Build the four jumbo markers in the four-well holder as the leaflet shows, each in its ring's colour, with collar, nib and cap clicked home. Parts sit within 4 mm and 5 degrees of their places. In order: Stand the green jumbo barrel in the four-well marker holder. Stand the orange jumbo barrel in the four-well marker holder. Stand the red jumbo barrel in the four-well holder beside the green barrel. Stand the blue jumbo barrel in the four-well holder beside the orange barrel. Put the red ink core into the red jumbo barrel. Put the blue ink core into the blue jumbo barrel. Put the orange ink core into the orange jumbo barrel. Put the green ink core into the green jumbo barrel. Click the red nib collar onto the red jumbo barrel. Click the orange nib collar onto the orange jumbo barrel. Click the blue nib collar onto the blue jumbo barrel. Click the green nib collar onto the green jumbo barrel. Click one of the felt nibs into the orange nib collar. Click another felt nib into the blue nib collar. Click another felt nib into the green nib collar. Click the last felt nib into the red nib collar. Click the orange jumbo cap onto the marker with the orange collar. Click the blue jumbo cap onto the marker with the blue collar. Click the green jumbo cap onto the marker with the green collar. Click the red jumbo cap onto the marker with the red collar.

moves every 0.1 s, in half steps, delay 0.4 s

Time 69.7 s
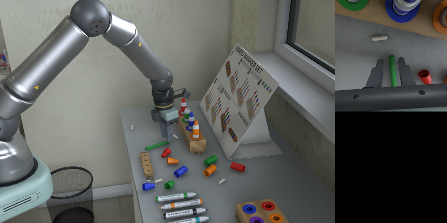C527 R502686562506600503551500414025e455563513

hold
R500500500501500498475
hold
R500500500
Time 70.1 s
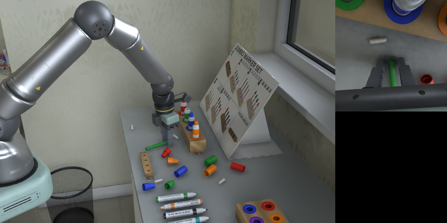C527 R502689562506600503550500414025e457565514

hold
hold
hold
R502488501
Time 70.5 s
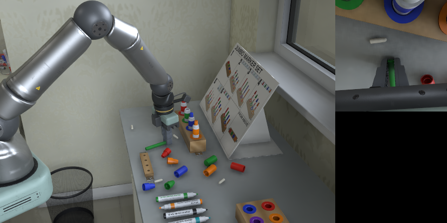C527 R502689562507600504551500414010e457565514

R503476503502500494500
R508458509512500476500
R513442513520502462500
R516440515522502456500
R518446519521502458500
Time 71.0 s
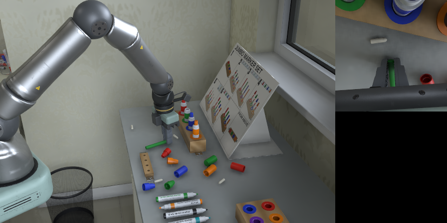C527 R502688563507600504550500414010e456565513

R515454520518502465500
R512464514514500473500
R512468514513500477500
R513466516513502477500
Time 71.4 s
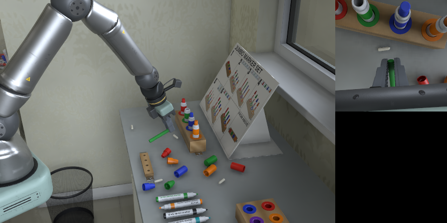C527 R505676566535592518549498413010e443554516

R516462515513502474500e432512576
R521454522516502467500e429522582
R529438531522502456500e429534589
R534426535528502446500
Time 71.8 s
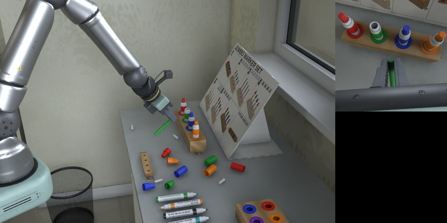C527 R507669569551582527549498413010e426549531

R535426536532502441500
R534434535533502439500
R530448529534502438500
R522466520531502443500
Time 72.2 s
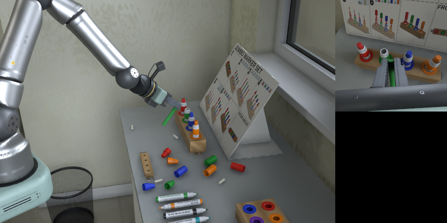C527 R513656575572558538547499412010e412553548

R513486513521502461500
R508502506512502479500
R506510502505502491500
R503510503
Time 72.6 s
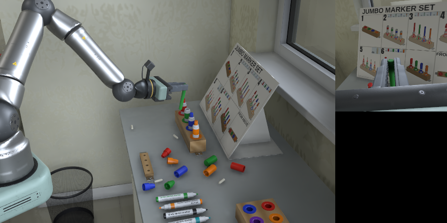C527 R519642583588510546546500411010e404570568

R500506500500500500500
hold
R501502498
hold
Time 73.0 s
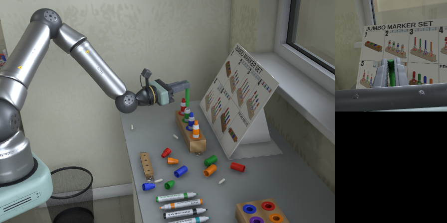C527 R521642584589492545545500411010e406583576

hold
R500504500
R500508500
R500510500
R501510498
R501510498e508504499
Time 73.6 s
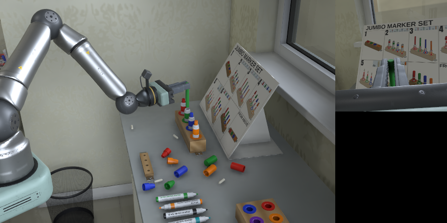C527 R521642584589492545545500411010e406584576

R500510500
R500508500
R499504502
hold
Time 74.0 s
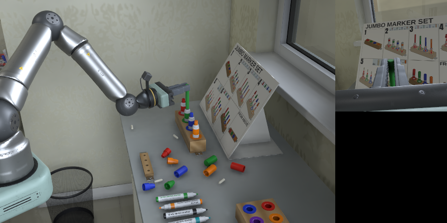C527 R521644584589492545545500411010e407586577

hold
R500514500
R500530500
R500544500
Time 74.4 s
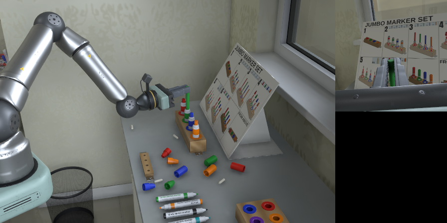C527 R521646584589492545545500411010e408586577

R500552500
R500556500
R501550498
R500534500
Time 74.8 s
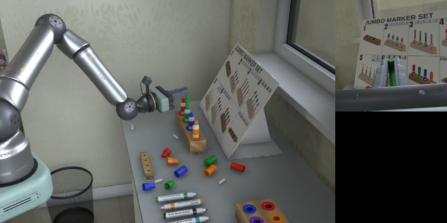C527 R521649584589493545545500411010e408589578

R499520502
R500510500
hold
R500502500
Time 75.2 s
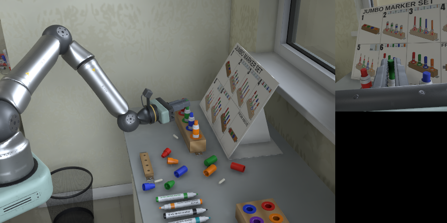C527 R521660584589492545545500411010e411599581

hold
hold
hold
R500500500500500500515
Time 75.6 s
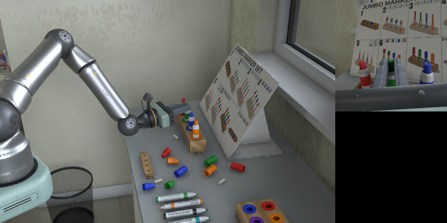C527 R521663584589493545545500411010e412602582

hold
hold
hold
hold
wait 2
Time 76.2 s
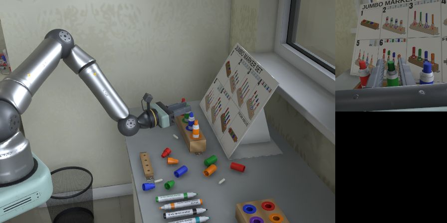C527 R521663584589492545545500411025e412602582

hold
R495496496e503488497
R488492490496498505500
R477492474486494517500
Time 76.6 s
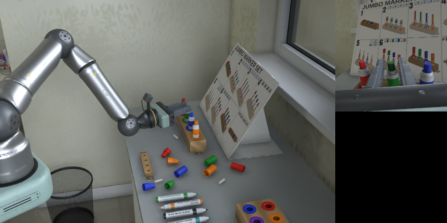C527 R521663584589493545545500411025e412602582

R470498458475490528511
R465508438467486538500
R461518428463484542500
R459528416463482542500
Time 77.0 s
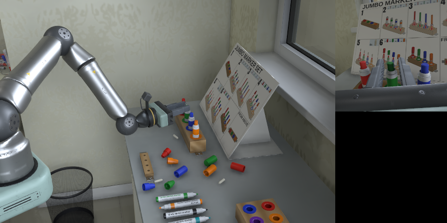C527 R519663582588497546546499411025e412599581

R460534412463480542500
R463538412466480542500
R465540416466478542500
R470540425466476542500
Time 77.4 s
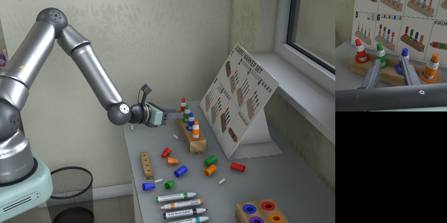C527 R512664571581528551555493417036e411582574

R476538437467476541500
R483534453474480536500
R491526470482486526500
R494518485490492512500
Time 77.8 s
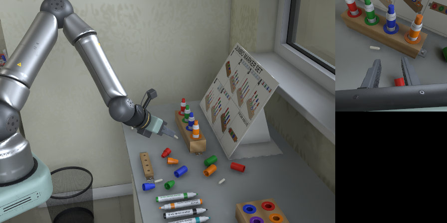C527 R502673549554568549572493431036e420571563

R498510496
R502504501499500502500
R502502501
hold
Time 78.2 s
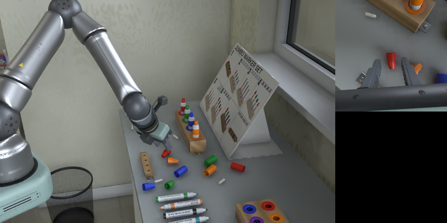C527 R499680540530586542581500441036e428569558

hold
R503510505
R507522511
R510526513
R508524512
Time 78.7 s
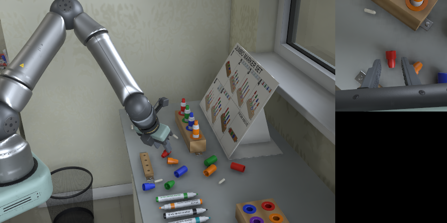C527 R499681540529587541581500442036e428571558

R505518509501502498500
R504514508
R502508504500500500500
R502504501
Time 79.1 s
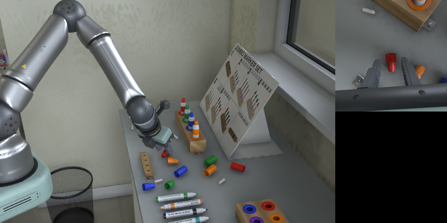C527 R500685542529587541581500442036e430574560

hold
hold
R500500500500500500464
hold
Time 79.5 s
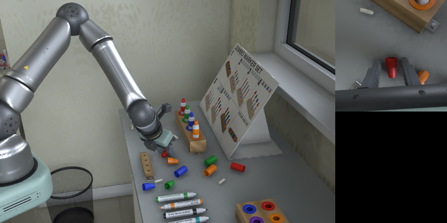C527 R501688544530586541581500441036e431576561

hold
hold
hold
hold
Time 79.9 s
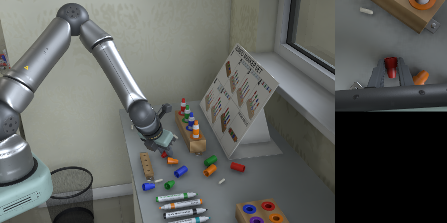C527 R502688544530586541581500441022e432576561

R500492503498500499500
R502482504495496496500
R504470514484488482500e451490520
R508460525469478468500e418494539
R510458536457470461500e397504548
R515460542450466460500e392520552
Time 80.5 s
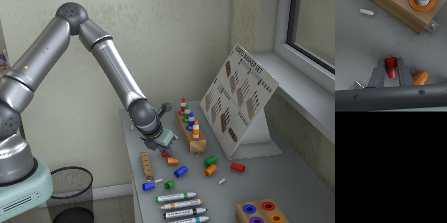C527 R502687544530586541581499441021e431576561

R516460554446466462500
R519458559443468465500
R520460565441470468500
R522462569440472472500e422562537
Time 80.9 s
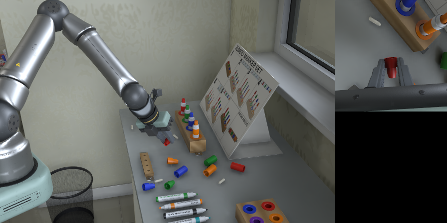C527 R504678550545586525586466462021e415574568

R522464572439474477500e427598546
R524466573437476480500e436630548
R522468572434478483500e455650541
R521470570430480488500e477650528
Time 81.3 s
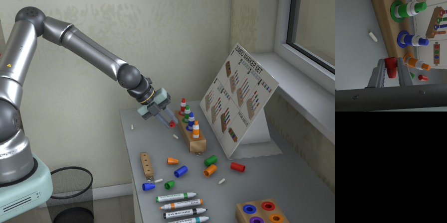C527 R508669564562578501578438506021e394582577

R519474566428482491500
R518480558425484494500
R517486549426488497500
R515490545430492501500
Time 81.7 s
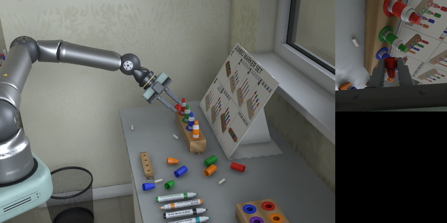C527 R513662580574563478564442550021e380609587

R511498534445496502500
R508506525462498503500
R504508514480500502500
R502510504
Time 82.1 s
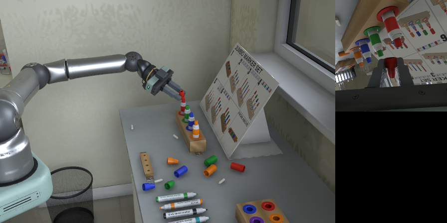C527 R517657593580542456555479580021e383634589

hold
hold
hold
hold
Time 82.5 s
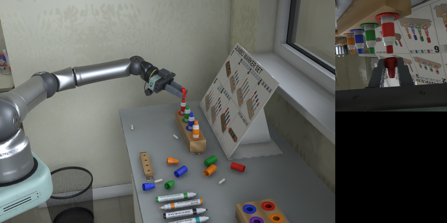C527 R518658598579531448555500584021e390642588

hold
R500502500
R500506500
R500508500
R500510500
R500510500
R500510500
